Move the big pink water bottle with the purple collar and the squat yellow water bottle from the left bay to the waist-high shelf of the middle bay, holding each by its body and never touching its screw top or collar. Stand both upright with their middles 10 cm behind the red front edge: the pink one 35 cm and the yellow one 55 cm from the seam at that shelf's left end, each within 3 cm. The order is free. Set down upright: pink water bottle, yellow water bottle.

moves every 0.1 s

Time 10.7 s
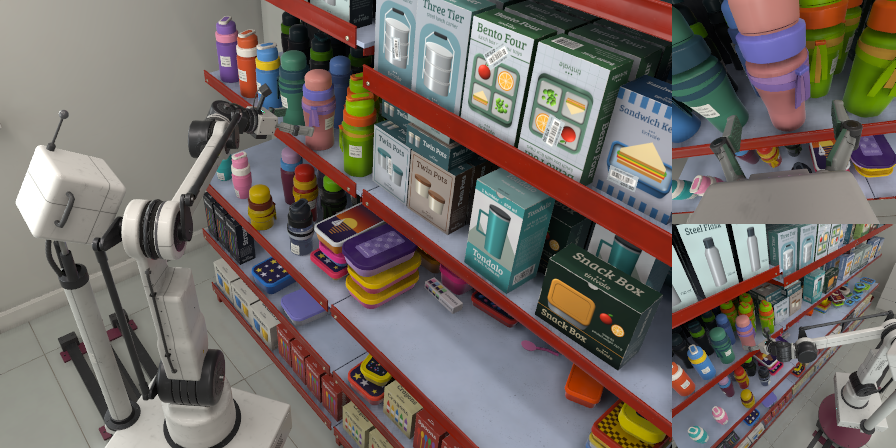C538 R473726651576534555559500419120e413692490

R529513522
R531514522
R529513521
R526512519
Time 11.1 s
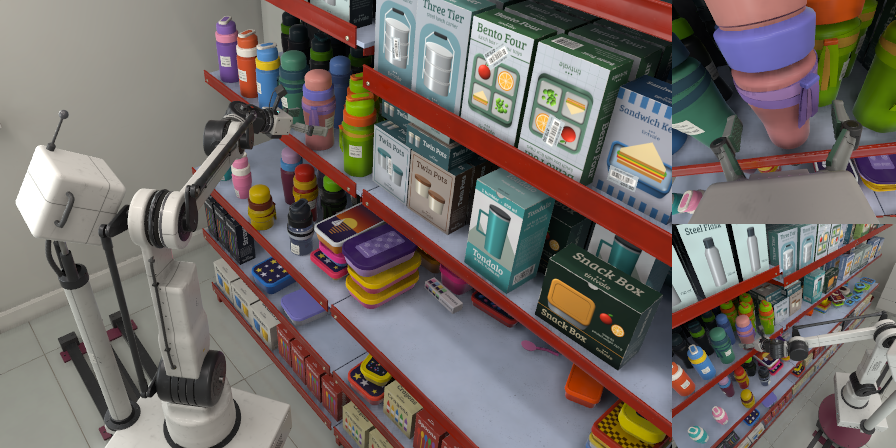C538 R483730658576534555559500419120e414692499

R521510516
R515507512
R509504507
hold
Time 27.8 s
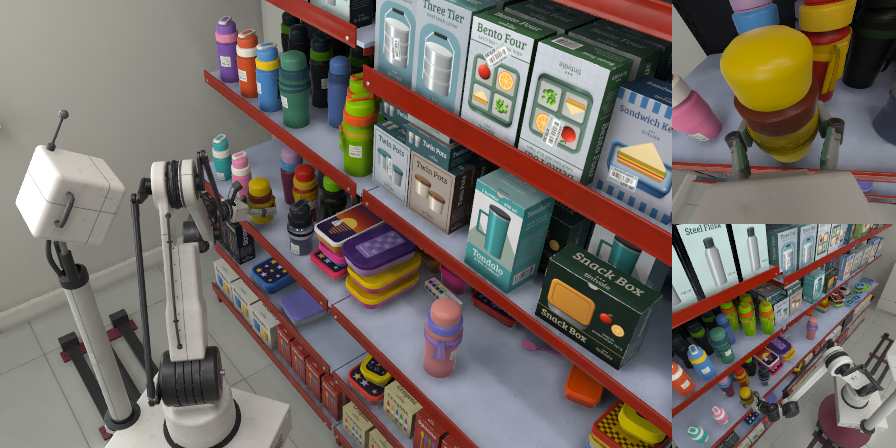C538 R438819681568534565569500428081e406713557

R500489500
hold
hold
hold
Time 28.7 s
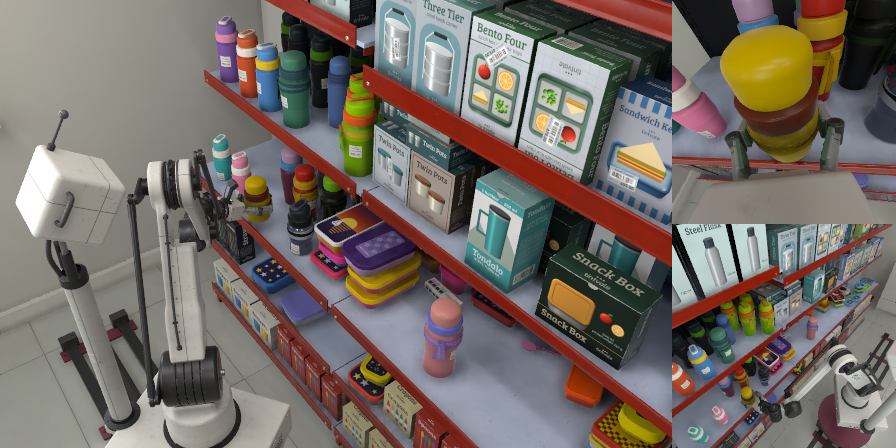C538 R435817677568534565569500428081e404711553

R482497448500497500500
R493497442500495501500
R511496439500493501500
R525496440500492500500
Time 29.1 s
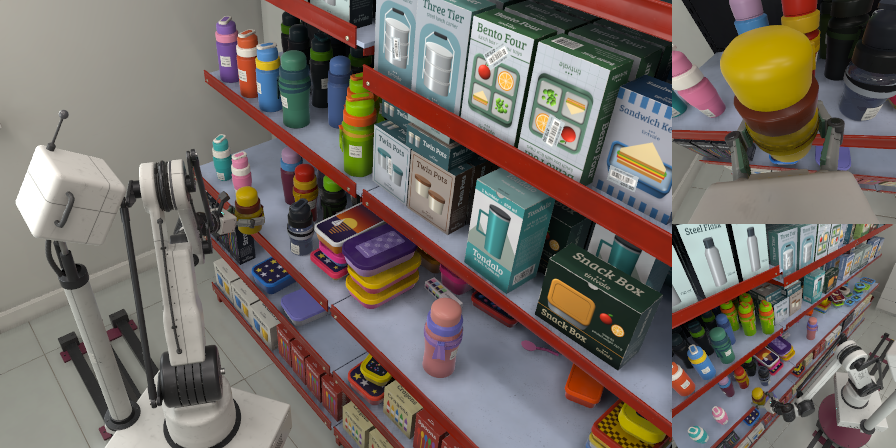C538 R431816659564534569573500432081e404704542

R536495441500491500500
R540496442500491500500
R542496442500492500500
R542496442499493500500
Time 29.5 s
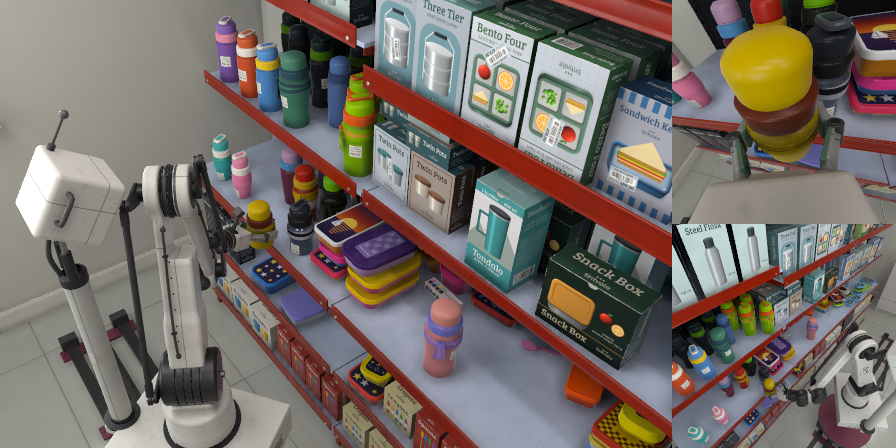C538 R443814640557534575580500440081e411698528

R543497443499495500500
R543497443500496500500
R543497443500497500500
R543497443500497500500
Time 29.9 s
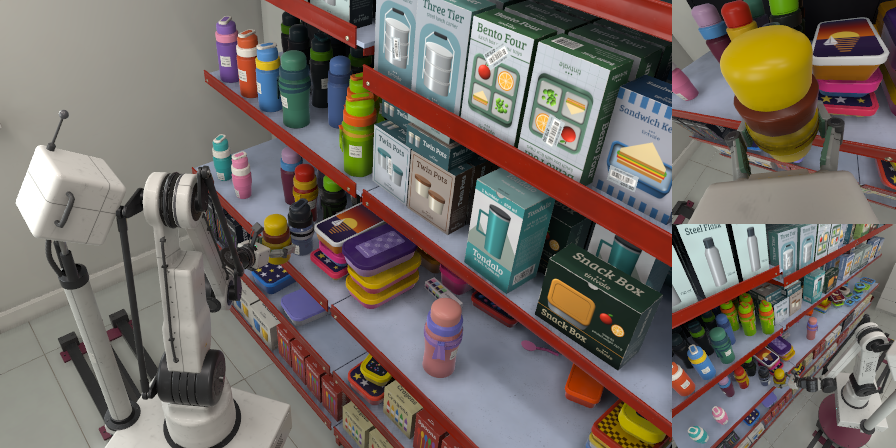C538 R457813621552534578583500445081e416694515

R542497443
R542498445
R540499447
R539499450
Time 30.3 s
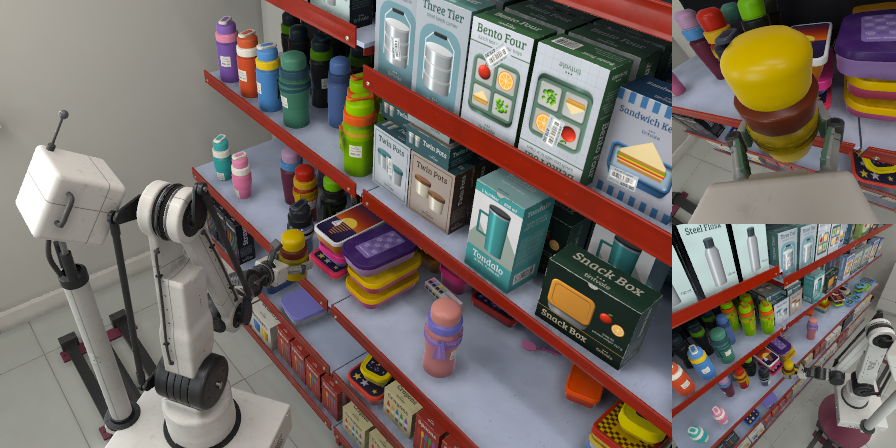C538 R469813604550535579584500446081e418692503

R538499451
R538499451500502499500
R540499449500503499500
R541499448500504500500
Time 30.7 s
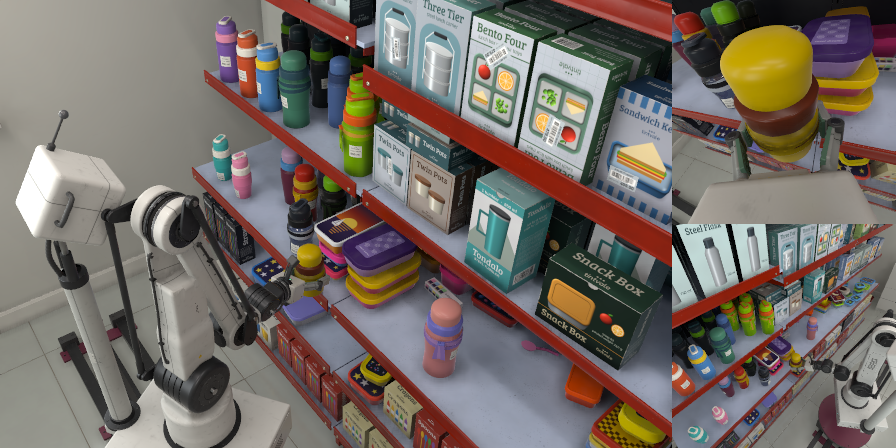C538 R482813586551534579584500445081e417692496

R542499446500504500500
R542499446500504500500
R542499446500504499500
R542499446500504499500
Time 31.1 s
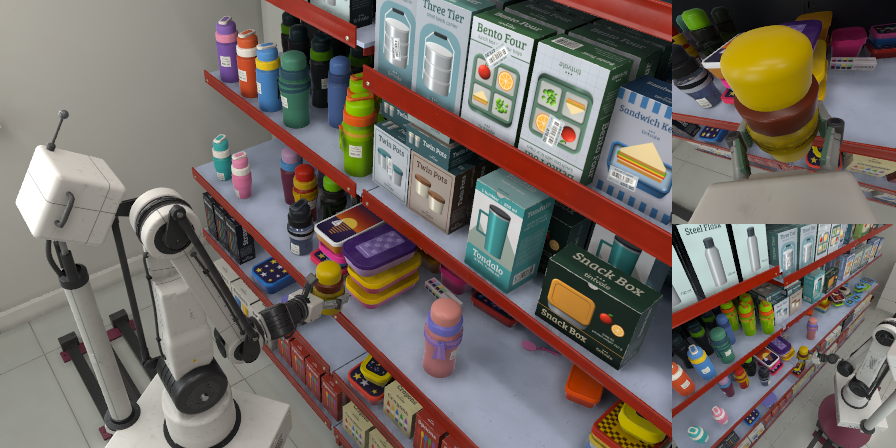C538 R496813568554534577581500442081e416692494

R543500446500504500500
R544500445500504500500
R545501444500504500500
R545501444499504500500
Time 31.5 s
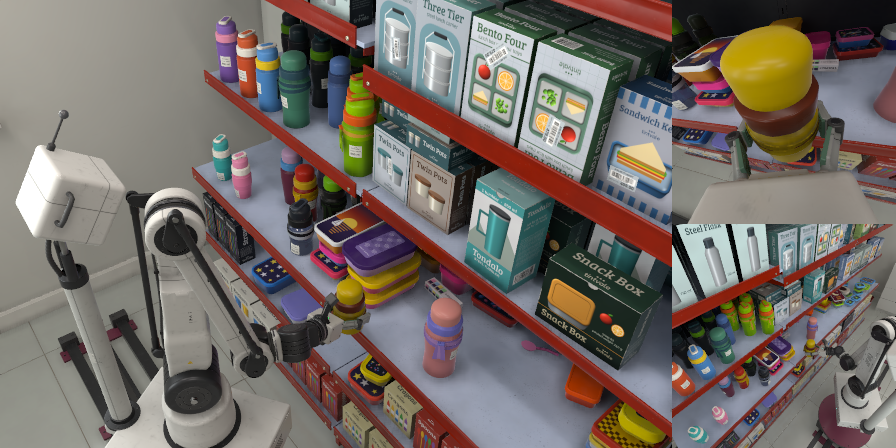C538 R508812552557534575579500439081e422692493

R545501443499504500500
R545501443499504500500
R545501443500504500500
R545501444500504501500
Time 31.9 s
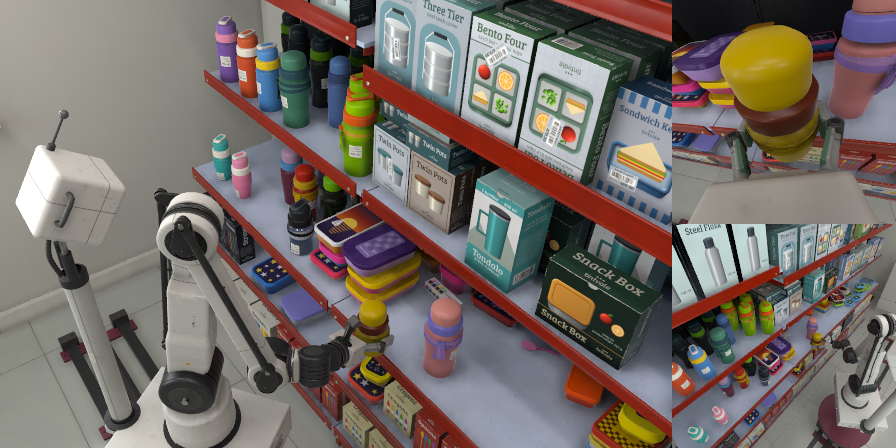C538 R522812533561534572577500436081e430693490

R545501443500504501500
R545501443499504501500
R545501443499504500500
R545501443499505500500
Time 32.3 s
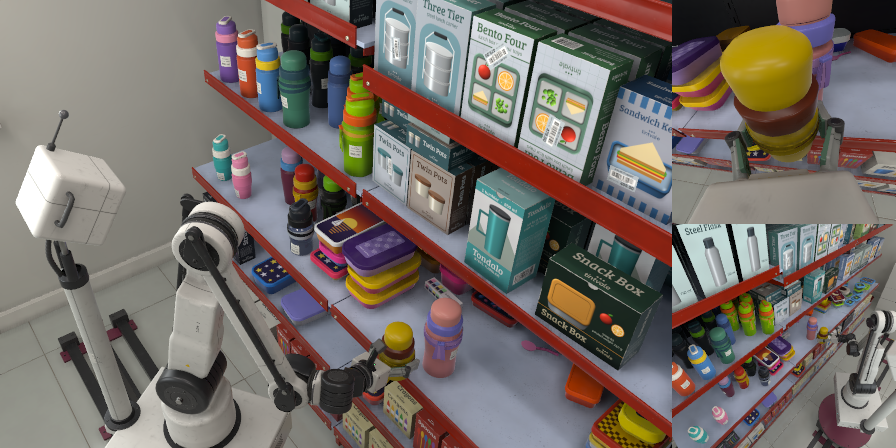C538 R538812512564534569574500432081e439695485

R545501443500505500500
R545500443500505500500
R547500446500504500500
R551501450500505500500
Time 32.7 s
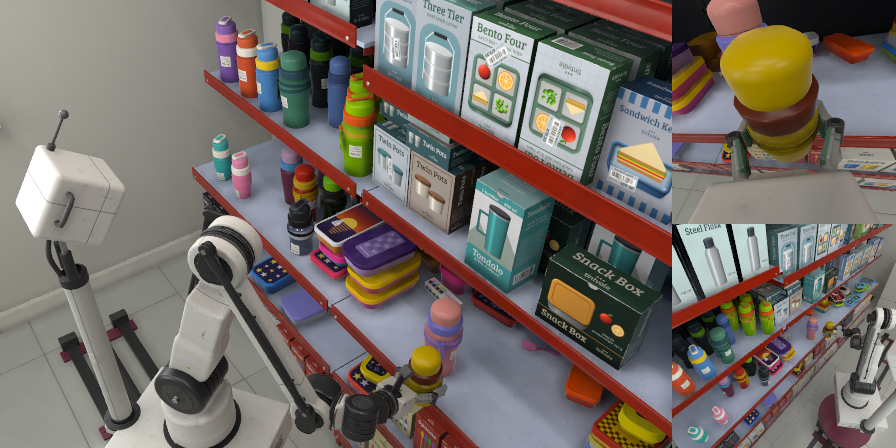C538 R553813493567534566570500429081e447698478

R556503459500505500500
R562504470500507500500
R566505486500507500500
R568506501500508500500
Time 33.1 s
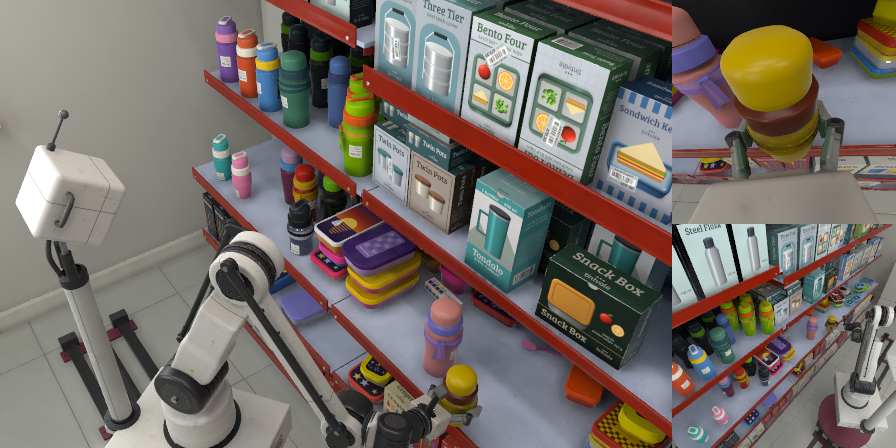C538 R572814481571534562566500425081e458703473

R565509513500507500500
R557513519500507500500
R545519519
R530526515500504499500
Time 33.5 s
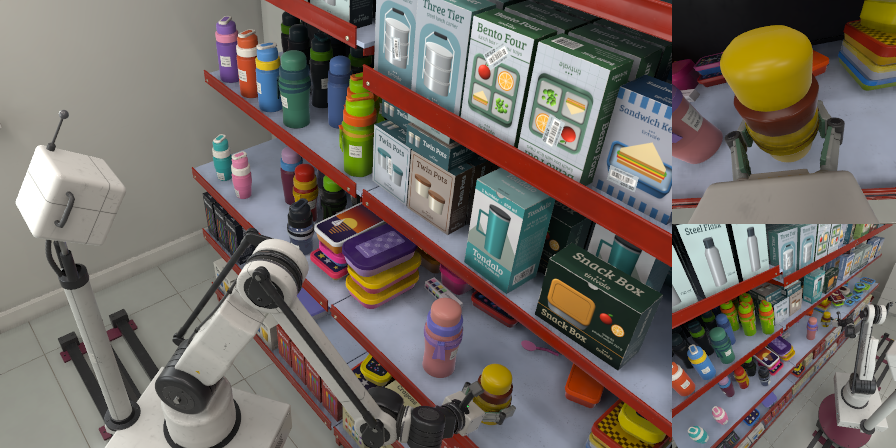C538 R592818485575534557560500420081e469709474

R517529510
R508526505
R503519503
R501513501
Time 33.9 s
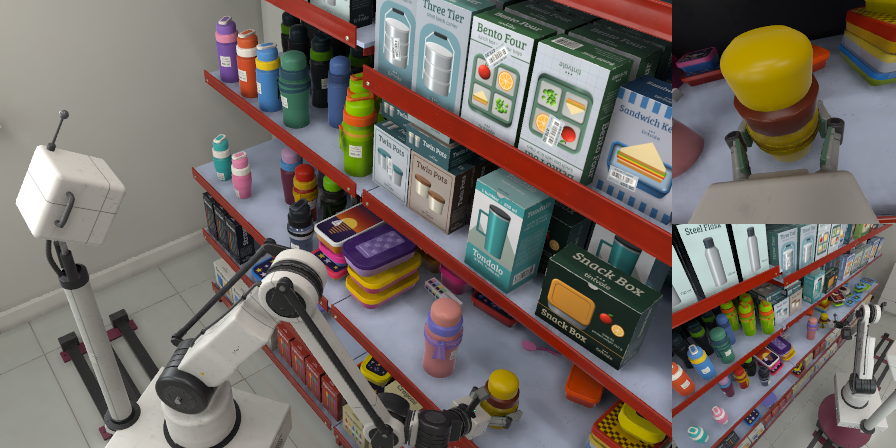C538 R596826487577533555558500419081e478714473

hold
R500504500
R500503500500500501500
hold
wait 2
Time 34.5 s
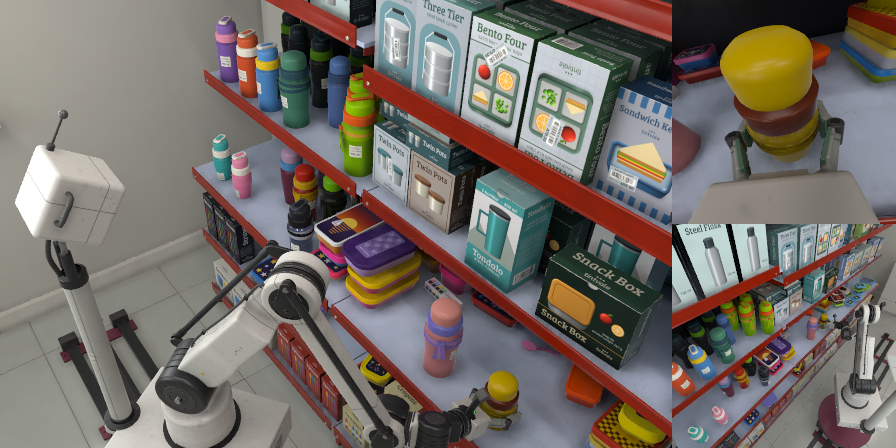C538 R596827488576534555558500419081e479715473

R500503500500500501537
hold
hold
hold
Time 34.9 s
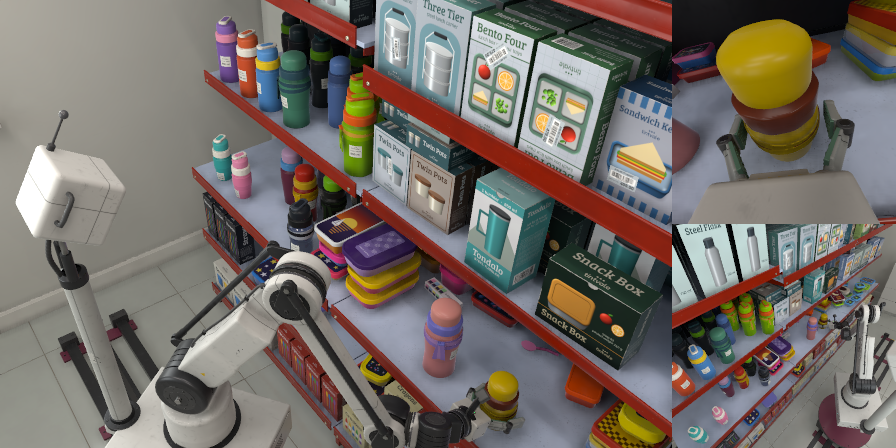C538 R596828488576534555558500419112e479715473

hold
hold
R496498497
R489495492
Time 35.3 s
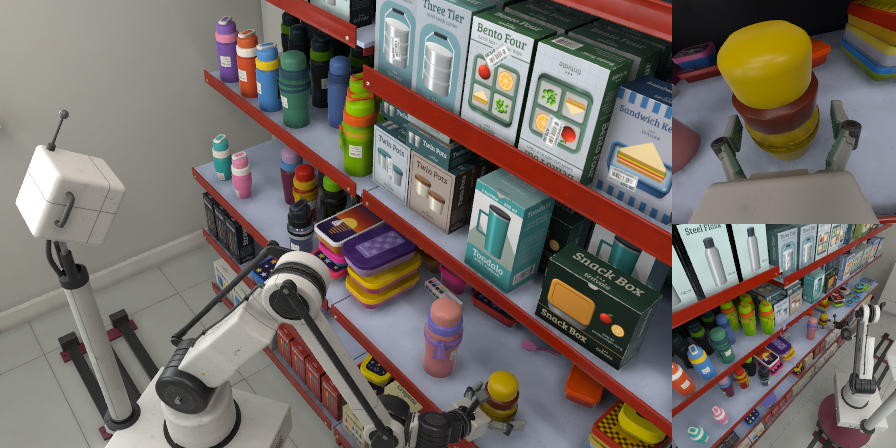C538 R596828487576534555558500419118e479715473

R478489483
R467484475
R457480468
R451478464
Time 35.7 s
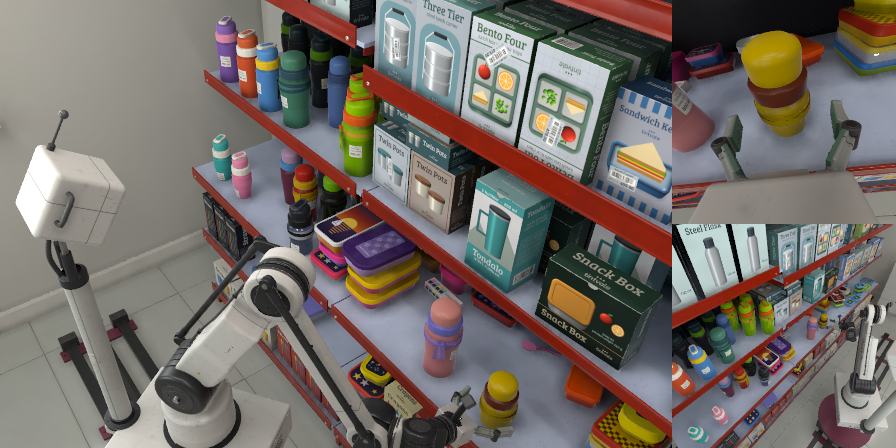C538 R585823479576534555558500419118e471711471

R452479464
R457481468
R466485474
R475489481
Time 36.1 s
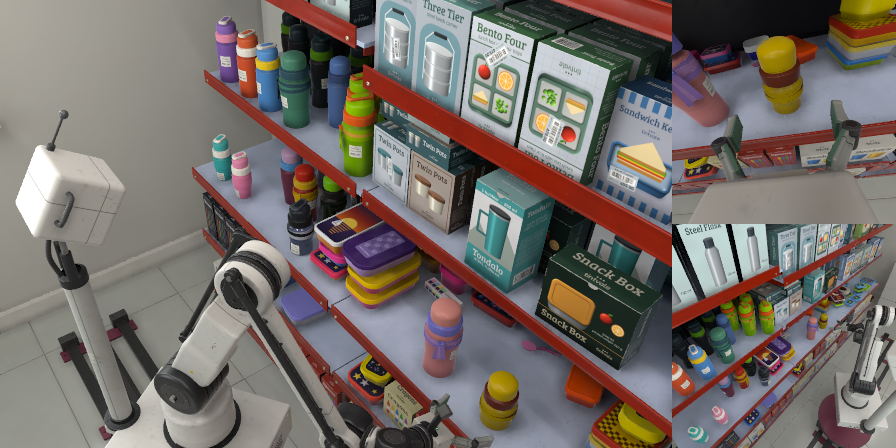C538 R571817469576534555558500419118e459705469

R484493488
R491496494
hold
hold
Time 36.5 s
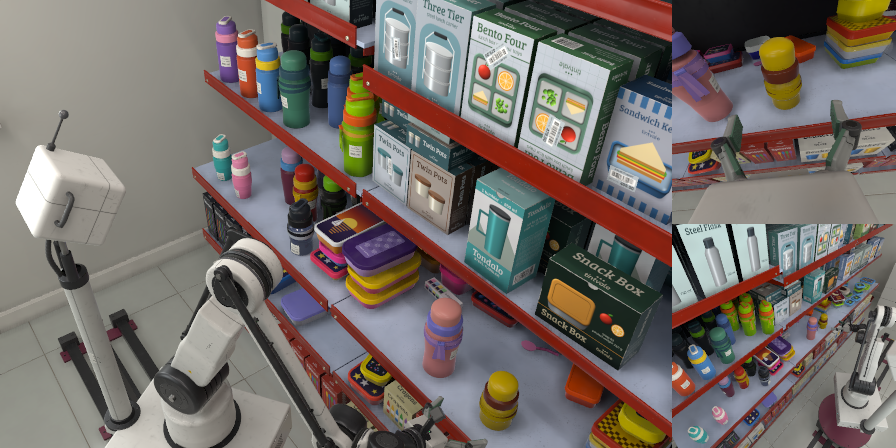C538 R568815467576534555558500419118e456703468

hold
hold
hold
hold
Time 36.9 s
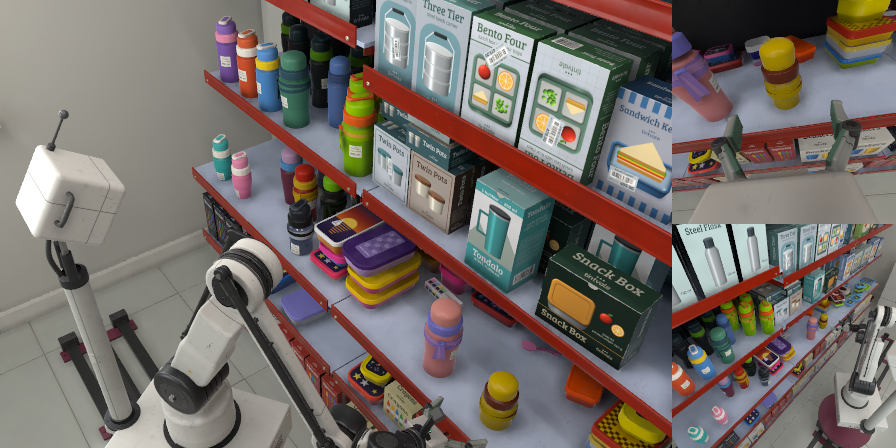C538 R568815467576534555558500419118e456703468

hold
hold
hold
hold
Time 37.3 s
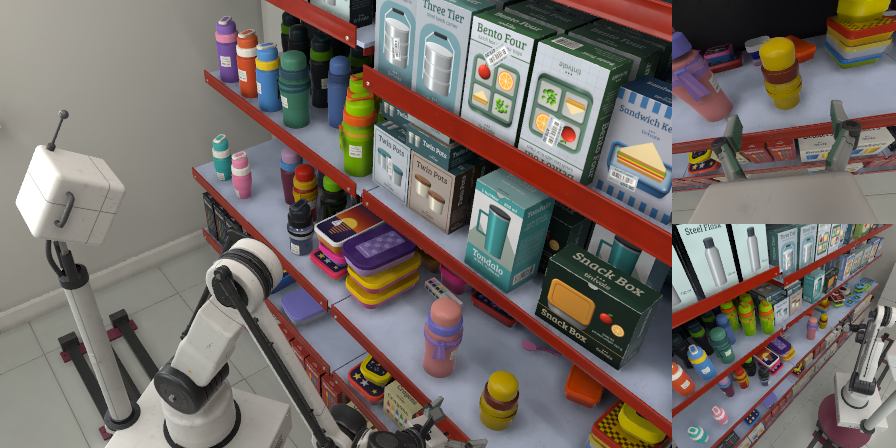C538 R568815467576534555558500419118e456703468

done
